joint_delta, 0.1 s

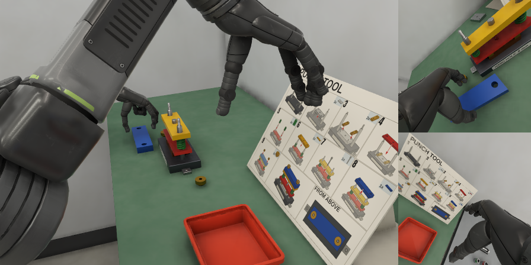R joints 130 31 -74 57 -101 97 -155, 614 -247 328, 0 0 -100, 100 0 0, 96, tips 15 -12 123, 21 106 124, 4 106 125, -13 107 122, -28 104 102. L joints 124 85 -102 110 80 -68 27, 484 425 54, 0 0 -100, -100 0 0, 69, tips 15 -5 124, 24 -89 126, 6 -90 126, -10 -41 61, -21 -40 55. Torso joints 183. Base. Camera 423 -657 483, 21 89 -40, 96 -26 -7

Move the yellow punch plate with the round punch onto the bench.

R496501499502500498501500 L568465513465544427487499t500500501i500501500m500501500r500501504l500500503 T502 B500500500
